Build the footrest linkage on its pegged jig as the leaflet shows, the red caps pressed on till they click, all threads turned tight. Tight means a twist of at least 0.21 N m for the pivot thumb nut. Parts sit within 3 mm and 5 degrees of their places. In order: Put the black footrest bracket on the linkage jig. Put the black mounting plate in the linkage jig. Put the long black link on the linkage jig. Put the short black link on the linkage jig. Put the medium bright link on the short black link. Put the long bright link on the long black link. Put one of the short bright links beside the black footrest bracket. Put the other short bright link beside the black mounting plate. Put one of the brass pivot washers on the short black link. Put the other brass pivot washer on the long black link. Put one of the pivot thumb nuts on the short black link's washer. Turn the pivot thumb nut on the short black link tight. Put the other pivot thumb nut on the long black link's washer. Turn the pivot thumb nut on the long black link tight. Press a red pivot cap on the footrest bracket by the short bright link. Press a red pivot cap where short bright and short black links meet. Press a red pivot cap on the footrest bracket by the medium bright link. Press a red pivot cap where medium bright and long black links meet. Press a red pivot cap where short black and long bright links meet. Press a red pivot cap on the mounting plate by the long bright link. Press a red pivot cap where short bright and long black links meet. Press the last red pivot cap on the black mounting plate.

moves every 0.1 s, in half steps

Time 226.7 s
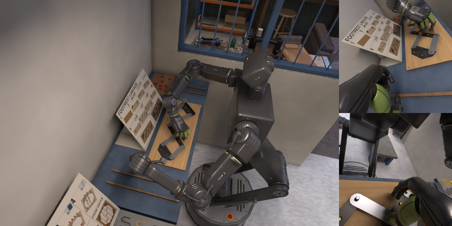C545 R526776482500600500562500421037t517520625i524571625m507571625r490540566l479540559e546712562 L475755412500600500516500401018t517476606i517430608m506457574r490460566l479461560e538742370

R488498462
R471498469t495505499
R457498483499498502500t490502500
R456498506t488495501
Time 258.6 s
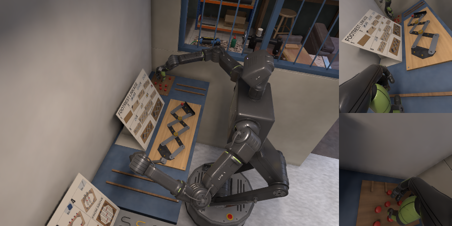C545 R493764604501600499433501574025t516527624i524567626m506567625r490540566l479539559e586708597 L474755412500600500516500401018t517476606i517430608m506457574r490460566l479461560e538741370

R454524560501494503500
R472532537
R488538515502498501500
R499526502502498501500
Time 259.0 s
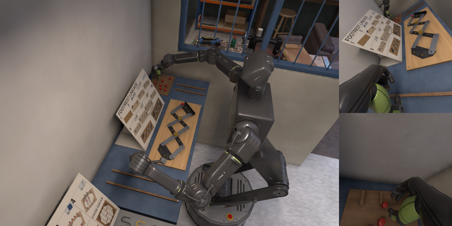C545 R486770613500600499430501572025t516527624i524567626m506567625r490540566l479539559e580710595 L474755412500600500516500401018t517476606i517430608m506457574r490460566l479461560e538741370

hold
hold
hold
hold
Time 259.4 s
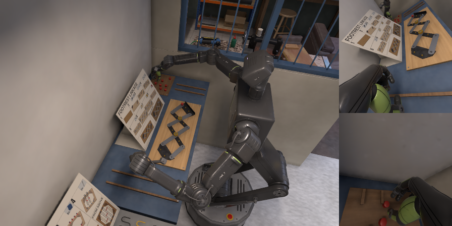C545 R487772613500600500430500571025t516527624i524567626m506567625r490540566l479539559e580710595 L475755412500600500516500401018t517476606i517430608m506457574r490460566l479461560e538741370

R495516496
R491534495
R496536494
R501524498
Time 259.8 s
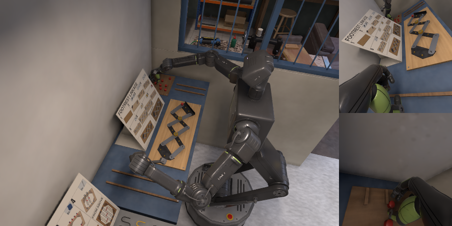C545 R485778612500600500430500571025t516527624i524567626m506567625r490540566l479539559e578713593 L474755412500600500516500401018t517476606i517430608m506457574r490460566l479461560e538741370

R501512498
hold
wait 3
Rt499505500i500494500m501495500
hold
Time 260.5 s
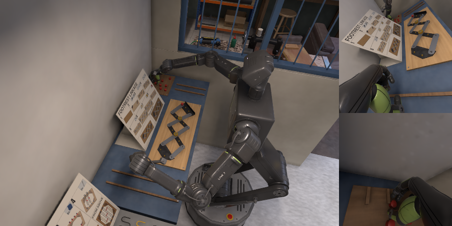C545 R485779612500600500430500571022t515528624i524565626m506566626r490540566l479539559e577714593 L474755412500600500516500401018t517476606i517430608m506457574r490460566l479461560e538741370

Rt500505500i500493500m500495500
Rt500505500i500493500m500494500
Rt500505500i500493500m500494500
Rt500500499i500492499m500500499
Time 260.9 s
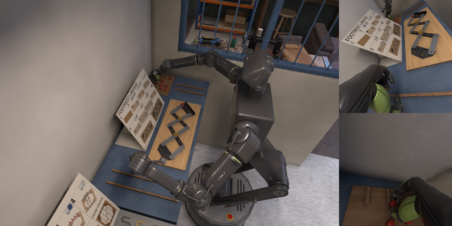C545 R485779612500600500430500571012t515532625i524559627m507560626r490540566l479539559e577714593 L474755412500600500516500401018t517476606i517430608m506457574r490460566l479461560e538741370

Rt500504498i499496498m500497498
Rt501510497i498495497m499495497r500501498l500500499
Rt502515496i498494497m499493498r500500497l500500497
Rt501513496r500500497
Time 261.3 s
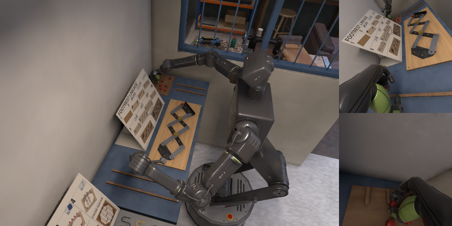C545 R485779613500600500430500572010t515533624i524557626m506560625r490540564l479540558e577714593 L474755412500600500516500401018t517476606i517430608m506457574r490460566l479461560e538741370

R503494499t501510497m500495498r500500497l501501497
R503484499r500500497
R501470496r500500497l501501498
R507450486r500500497l500500498
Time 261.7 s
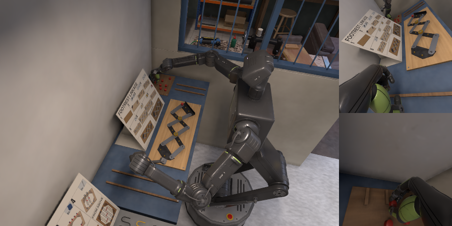C545 R485776612500600500430500571010t515534624i524557626m506559625r490540561l479541555e578713593 L474755412500600500516500401018t517476606i517430608m506457574r490460566l479461560e538741370

R516434472500498500500
R529438447500490500500r500501497l500500498e530470517
R541456419500480500500t500511497m500494498l500501498
R546474404498472499500t500513496
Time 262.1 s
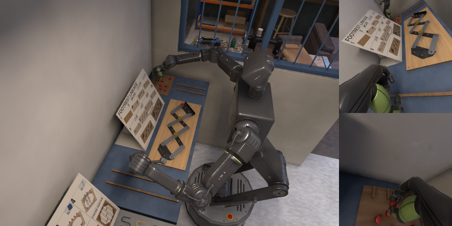C545 R490765601499600500425499566010t515534624i524557626m506559625r491541557l479541552e585707597 L475755412500600500516500401018t517476606i517430608m506457574r490460566l479461560e538741370

R548488400498468499500t501514496i498493498m500493497r499501499l500501499
R547496398498466499500
R547500396499464497500r499501499
R547500396499464497500r500501499l500500499e515496505
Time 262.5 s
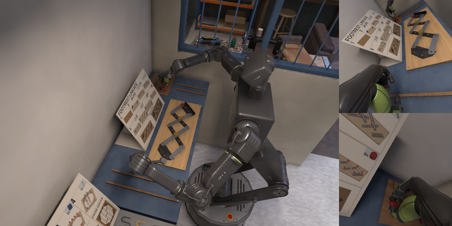C545 R500763579499600500411500546010t515534624i524556626m507560626r490542557l478542551e592707599 L475755412500600500516500401018t517476606i517430608m506457574r490460566l479461560e538741370

R547500398500466500500e509494503
R545498397500466500500
R542498394498464499500t501512496i499494498m499494497r500501500
R536498392498464499500t501510497i499495498m499495498
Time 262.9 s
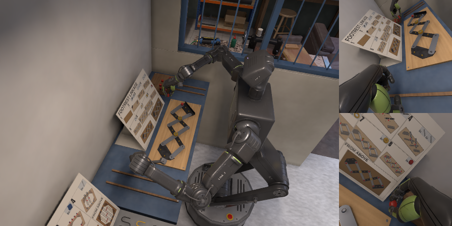C545 R509763557499600500402499521010t515534624i524556626m506559625r490543556l478542551e593707600 L475755412500600500516500401018t517476606i517430608m506457574r490460566l479461560e538741370

R532500397498466499500
R528512408498470499500m500495498
R524526426500474500500
R515536457500480500500e480508491
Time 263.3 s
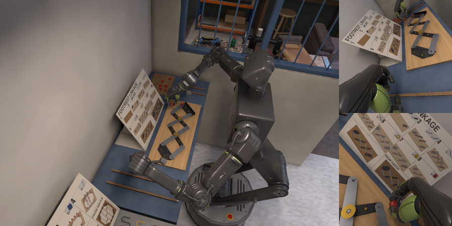C545 R514766537499600500400499499010t515534624i524556626m506560625r490543556l478542551e586709597 L474755412500600500516500401018t517476606i517430608m506457574r490460566l479461560e538741370

R507536481498486499500e491510495
R501522496
hold
hold
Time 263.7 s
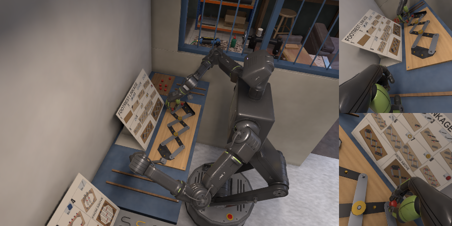C545 R515771535500600499400500492010t515533624i524556626m506560625r490543556l478542551e585711597 L474755412500600500516500401018t517476606i517430608m506457574r490460566l479461560e538741370

hold
hold
R504502501
R504504499502500501500
R504506499
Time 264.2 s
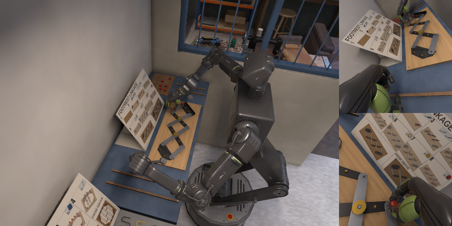C545 R515772535500600500400500493010t515533624i524556626m506560625r490543556l478542551e586711597 L474755412500600500516500401018t517476606i517430608m506457574r490460566l479461560e538741370

R503504499
R503506499
R503506499
R502506501
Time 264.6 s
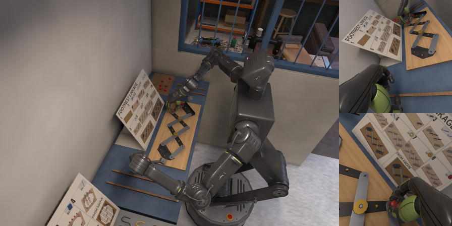C545 R515774534500600500400500493010t515533624i524556626m506560625r490543556l478542551e585712597 L474755412500600500516500401018t517476606i517430608m506457574r490460566l479461560e538741370

R502506501
R502506501
R502506501
hold
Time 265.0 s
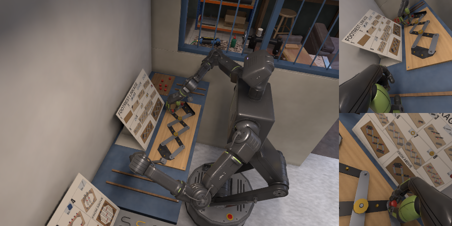C545 R515775534500600500400500492010t515534624i524557626m506560625r490543556l478542551e585713597 L474755412500600500516500401018t517476606i517430608m506457574r490460566l479461560e538741370

hold
hold
Rt500515495i499493498m500493497
R502500501t501517494m500492496
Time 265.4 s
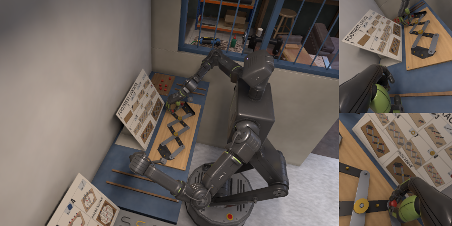C545 R515776534500600500400500492009t514534624i524556626m506560625r490543556l478542551e585713597 L474755412500600500516500401018t517476606i517430608m506457574r490460566l479461560e538741370

Ri498492497m500491496
R502500501
R502502501
R502504501
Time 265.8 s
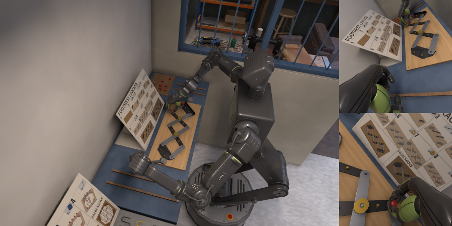C545 R515776534500600500400500492009t514534624i524556626m506560625r490543556l478542551e585713597 L474755412500600500516500401018t517476606i517430608m506457574r490460566l479461560e538741370

R502504501
R502506501t502519494i498492497m499490496
Rt502521492i498490496m499489495
R502508501t502523491m499488495
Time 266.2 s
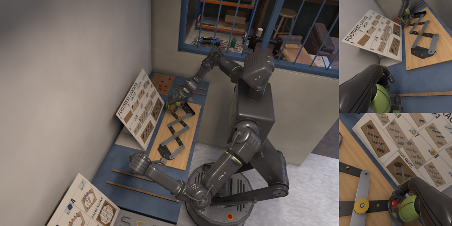C545 R515776534499600500400499492008t514535624i524556625m506559625r490543556l478542551e585713597 L475755412500600500516500401018t517476606i517430608m506457574r490460566l479461560e538741370

R502510501i498490496
R504510501501500498500
R503512503
R501512503
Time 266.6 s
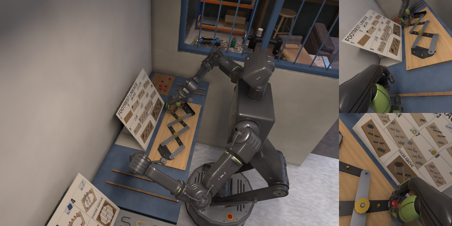C545 R515777534500600500400500492007t514535624i524555625m505559625r490543556l478542551e585714596 L475755412500600500516500401018t517476606i517430608m506457574r490460566l479461560e538741371

R501514503
R502498501500500500500
hold
R501502503
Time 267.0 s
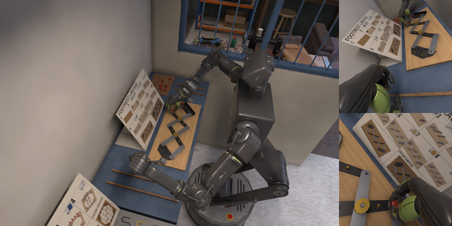C545 R515777534500600500400500492007t514535624i524555625m505559625r490543556l478542551e585714596 L474755412500600500516500401018t517476606i517430608m506457574r490460566l479461560e538741371

hold
hold
hold
R503496503
R503490503
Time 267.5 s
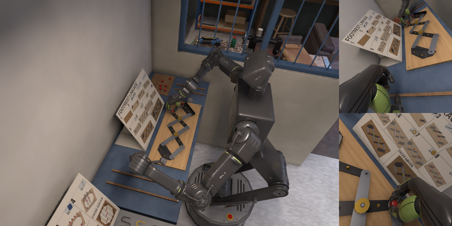C545 R515776534500600500400500492007t514535624i524556625m505559626r490543556l478542551e585713597 L474755412500600500516500401018t517476606i517430608m506457574r490460566l479461560e538741370

R502490501t502519493i498492497m501489495
R502490501500500500500t502521492i498490496m500488494
Rt502522492
R502492501
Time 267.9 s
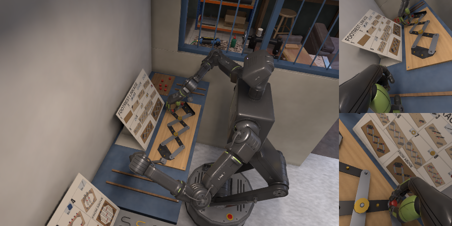C545 R515775534500600500400500492008t515535624i525556625m505559626r490543556l478542551e585713597 L474755412500600500516500401018t517476606i517430608m506457574r490460566l479461560e538741370

Rm500487494
hold
Rt501517494i497492497m500490495
Rt500506498i499497499m500497498
Rt500499500i500501500m500501500
Rt500497500i501503500m500503500
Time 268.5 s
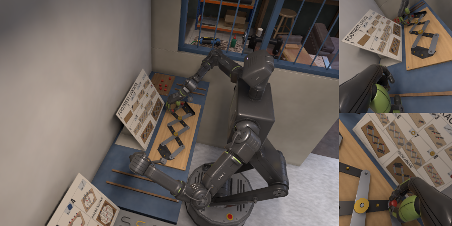C545 R515775534500600500400500492010t515534624i525557626m505561626r490543556l478542551e585713597 L474755412500600500516500401018t517476606i517430608m506457574r490460566l479461560e538741370

Rt500496500i500505500m499505500
Rt500493499i500510499m500507499r500498503l500498504
Rt500495500i499508500m501504500r500497504l500499503
Ri499504500m501501500r500499505l501498505
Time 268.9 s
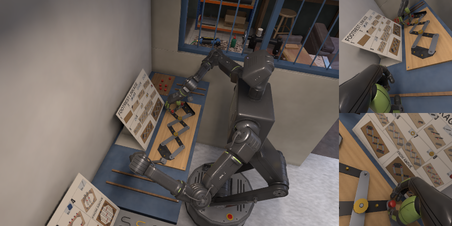C545 R515775535500600500400500492024t514528624i525566625m505567625r490541559l478540553e585713597 L474755412500600500516500401018t517476606i517430608m506457574r490460566l479461560e538741370

Rr500499503
Rt501500500l500500502
R502496501r500500502l500500502
R502484501r500500502l501499502
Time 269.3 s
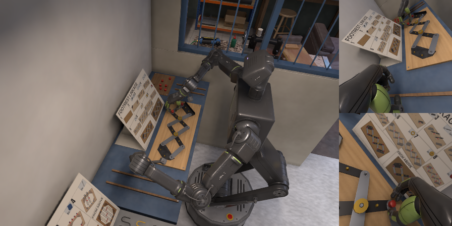C545 R515775535500600500400500492025t515527624i524566625m506566626r490540562l478540556e585713597 L474755412500600500516500401018t517476606i517430608m506457574r490460566l479461560e538741370

R501470503r500500502l501499503
R499450510r500500502
R495438526r500500502
R484454558r500500502
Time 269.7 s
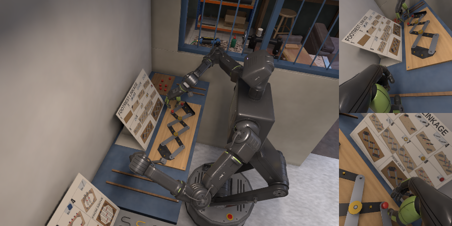C545 R515765537500600500400500492025t515527624i524566625m506566625r490540565l479539559e588709598 L474755412500600500516500401018t517476606i517430608m506457574r490460566l479461560e538741370

R474480586
R471496600
R472498603e535490510
R473498601
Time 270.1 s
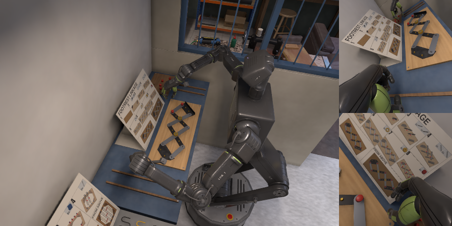C545 R509763557500600500400500492025t515527624i524566625m506566625r490540566l479539559e596706601 L474755412500600500516500401018t517476606i517430608m506457574r490460566l479461560e538741370

R473498601
R475498601
R475498601
R475498601
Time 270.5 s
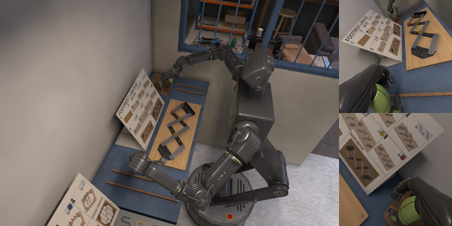C545 R503763579500600500400500492025t515527624i524566625m506566625r490540566l479539559e599706601 L474755412500600500516500401018t517476606i517430608m506457574r490460566l479461560e538741370

R475498601
R479498601
R484498600e482498496
R488498602
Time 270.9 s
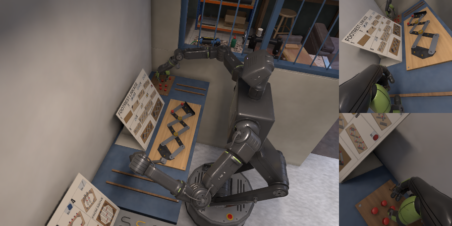C545 R498763601501600499400501492025t515527624i524566625m506566625r490540566l479539559e596707601 L474755412500600500516500401018t517476606i517430608m506457574r490460566l479461560e538741370

R495498600
R502514584
R507528566
R506536538
